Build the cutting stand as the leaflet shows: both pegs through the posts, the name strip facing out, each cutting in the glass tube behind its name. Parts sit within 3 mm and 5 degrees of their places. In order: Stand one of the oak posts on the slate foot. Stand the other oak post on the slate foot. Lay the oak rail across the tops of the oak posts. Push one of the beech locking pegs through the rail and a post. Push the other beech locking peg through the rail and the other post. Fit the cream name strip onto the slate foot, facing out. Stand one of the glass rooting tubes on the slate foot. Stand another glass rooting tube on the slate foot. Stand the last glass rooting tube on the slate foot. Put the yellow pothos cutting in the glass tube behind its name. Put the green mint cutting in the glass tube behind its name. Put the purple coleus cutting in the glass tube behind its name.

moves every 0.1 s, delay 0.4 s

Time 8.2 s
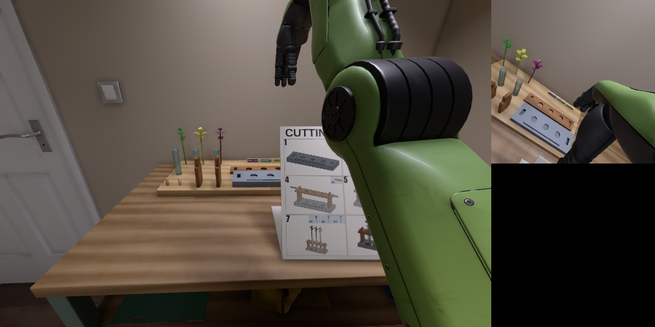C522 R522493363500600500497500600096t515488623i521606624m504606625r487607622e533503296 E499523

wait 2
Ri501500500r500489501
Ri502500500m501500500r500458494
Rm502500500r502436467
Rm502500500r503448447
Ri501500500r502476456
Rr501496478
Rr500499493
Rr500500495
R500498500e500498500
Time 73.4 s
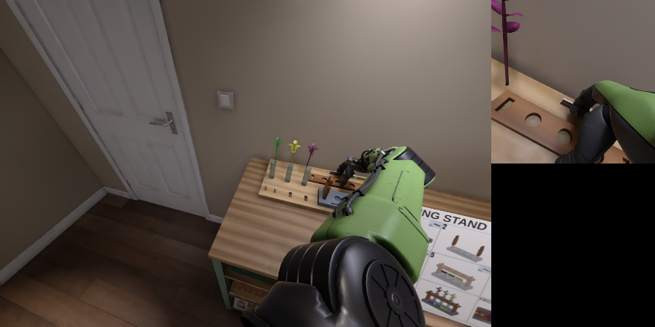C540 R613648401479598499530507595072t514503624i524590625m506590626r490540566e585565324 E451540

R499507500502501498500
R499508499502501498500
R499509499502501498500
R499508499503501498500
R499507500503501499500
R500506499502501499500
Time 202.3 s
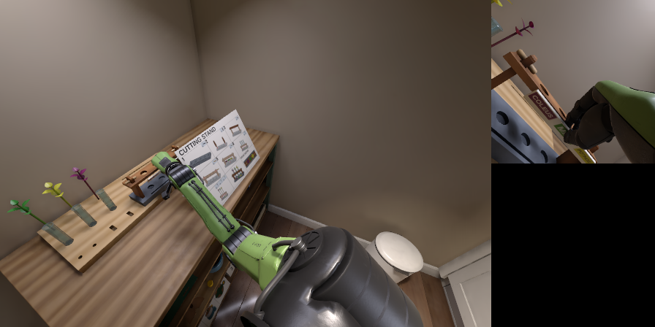C540 R415621393474572564428441537000t515539625i524554626m506554626r490543556e498622308 E451540

R500517500e500518500
R500524500e500523500
R500525500500500500500e500522499
R500524499e501521499
R500519499e500520500
R500512500e499517501
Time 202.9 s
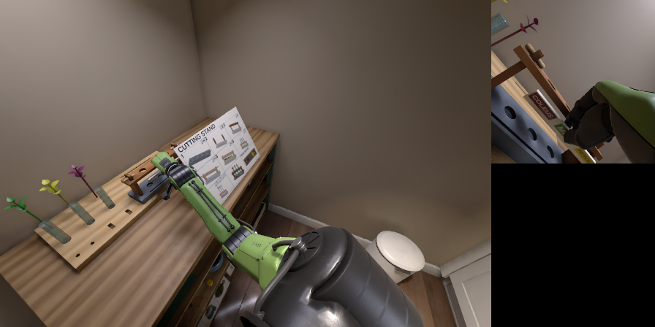C540 R415622394474572564428441537000t515539625i524554626m506554626r490543556e498622308 E451540

hold
hold
hold
hold
hold
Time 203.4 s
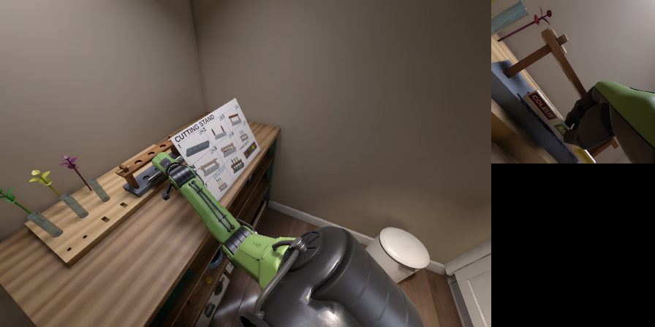C540 R415622393474572564428441537000t515539625i524554626m506554626r490543556e498622308 E451540

R500501500
Re501497499
Re501493498
Re502488497
Re502486497
Re502488497
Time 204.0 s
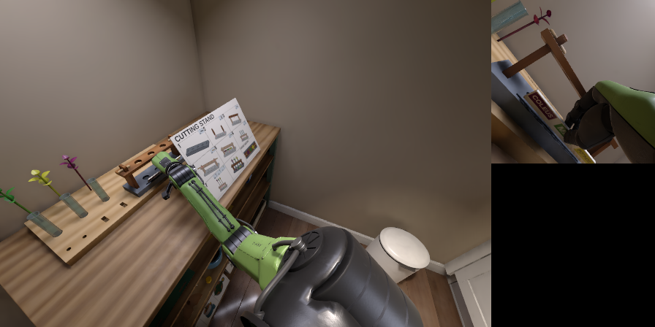C540 R415622394474572564428441537000t515539625i524554626m506554626r490543556e498621308 E451540

R500500500e501493498
Re503480496
R500500500500500500500e502489498
Re502481496
R500499500e502489498
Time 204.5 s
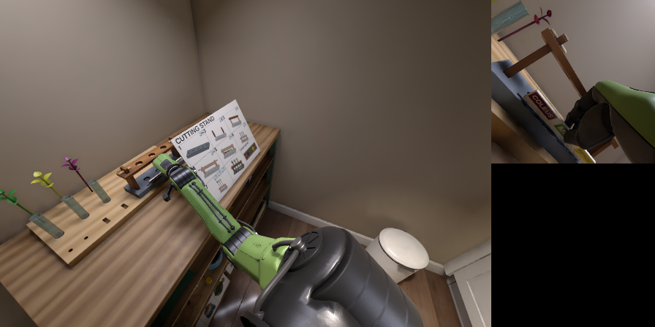C540 R415624394474572564428441537000t515539625i524554626m506554626r490543556e499621307 E451540

Re502482496
R500498500500500500500e501488498
Re501484497
Re501486498
Re501491498
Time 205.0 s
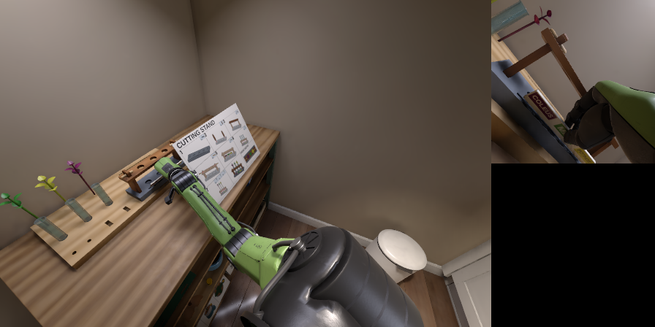C540 R415630394473572564428441537000t515539625i524554626m506554626r490543556e499623307 E451540

R500499500e500493498
Re501490498
hold
R500501499500500500500e500498499
hold
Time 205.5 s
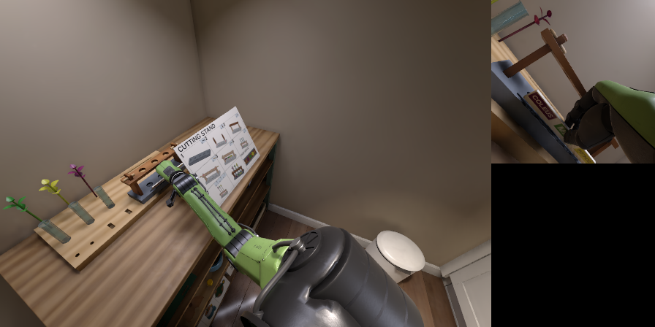C540 R415633394473573563428441537000t515539625i524554626m506554626r490543556e499622306 E451540

hold
R500500498
R499500496501499501500
R498501497
R497502499
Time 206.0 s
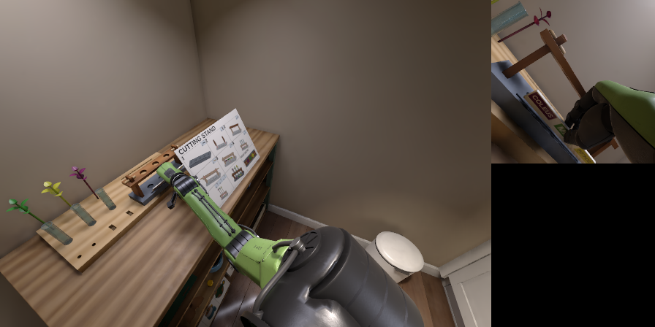C540 R415635394473573563428441537000t515539625i524554626m506554626r490543556e499624306 E451540

R497502501
R497502502
R497502501
R498501500499500499500
R499501499499500498500
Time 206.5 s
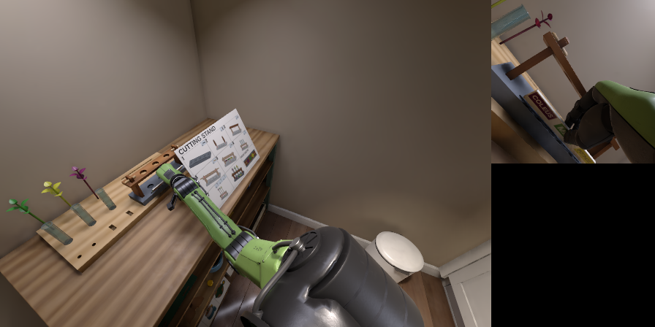C540 R414636393472572564428440535000t515539625i524554626m506554626r490543556e499624305 E451540

R500500498499500497500
R500500498
R500500498499500498500
R500500499499500498500
R500500500
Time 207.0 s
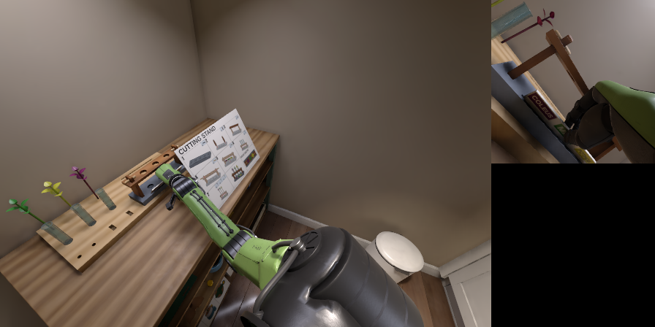C540 R414637393473573563427442536000t515539625i524554626m506554626r490543556e498623306 E451540

R500500501
R500501502
Rt501512496i498494498
R500501501
R499501500
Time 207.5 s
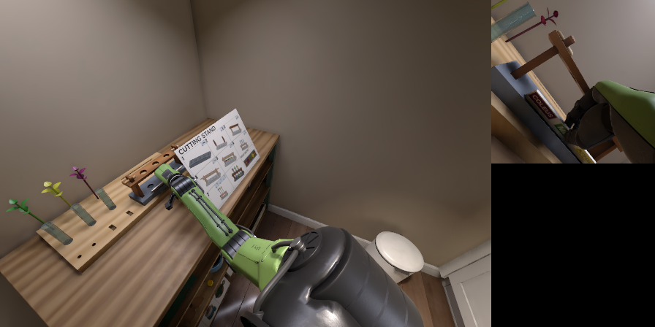C540 R414637393475575562425445537000t516539625i524554626m506554626r490543556e497623306 E451540

R498500499
hold
R498501500501500502500
R498501501502500503500
R499501501502500504500
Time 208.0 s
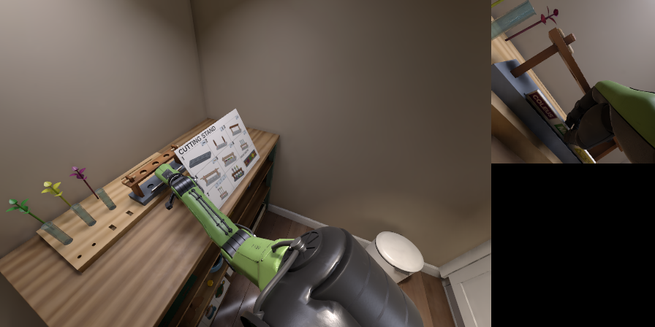C540 R413637393475574562425445537000t515539625i524554626m506554626r490543556e497623306 E451540

R499501501502500505500
R499501501502500504500
R499501501
R499501501500500501500
R499501501500500501500
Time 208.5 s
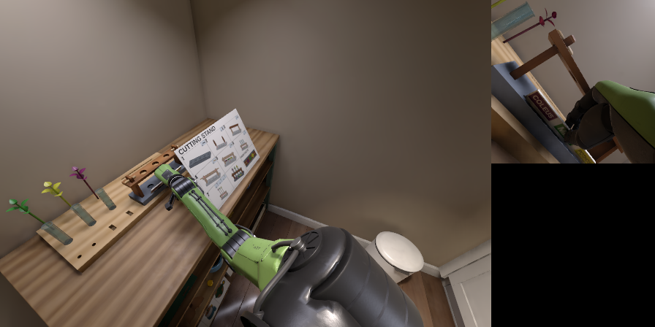C540 R412637393472572564428440535000t515539625i524553626m506554626r490543556e497623306 E451540

hold
hold
Rt502508498i499496499m500495498
Rt501503499i500499499m500498499
Rt500499500i500501500m500501500
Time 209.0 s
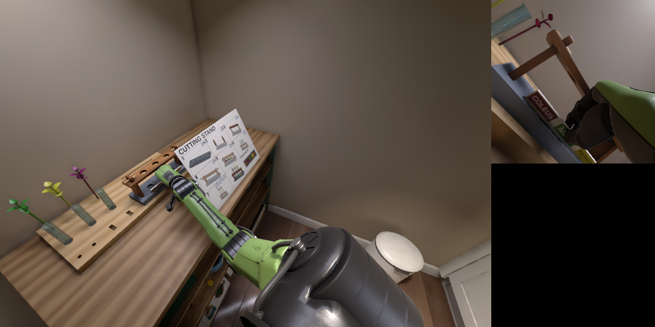C540 R412637394469570565430438534000t514540625i524554626m506555626r490543556e498623306 E451540

R500500500t500498500i500502500m500502500
Rt500496500i500503500m500503500
Rt500496500i500504500m500504500
hold
hold
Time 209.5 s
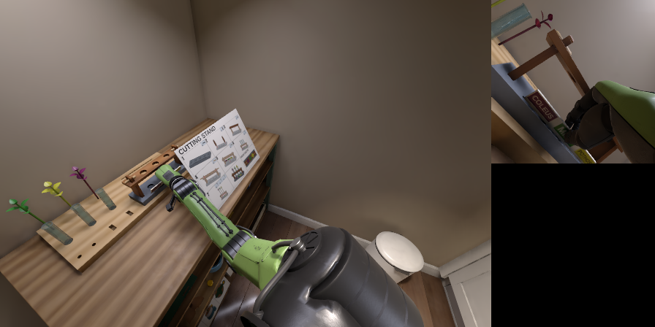C540 R412637394469570565430438534002t514539625i524555626m507556627r490543556e498623305 E451540

Rm499502500
R500500500502500503500m499501499
R500500500503499507500
R500501500504499509500
R499500500504499509500
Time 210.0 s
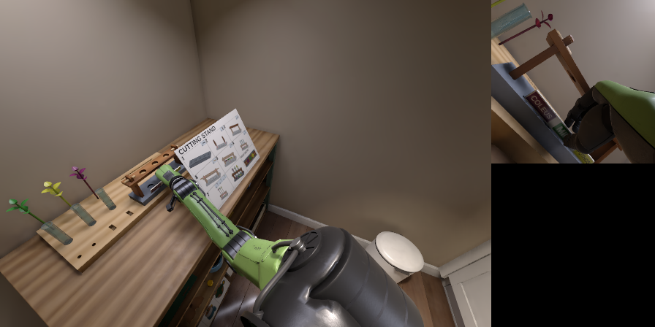C540 R412638394469570565430438534010t514534625i524559626m507560626r490543556e498623305 E451540

R499501500503499506500
R499500500502499504500m501499500r500498504
Rt501501500i500499500m501498500r500499505
Rr500499505
R499500501500500500500r500499506
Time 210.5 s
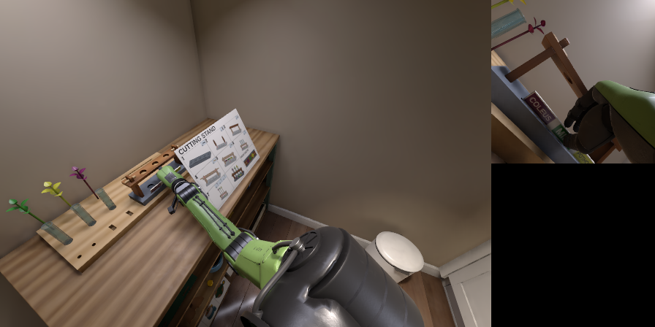C540 R412637394460562568438427529011t514534625i524559626m506561625r490543556e499624304 E451540

Rr500499505
Rr500499504
Rr500500502
R501499499
R502495497
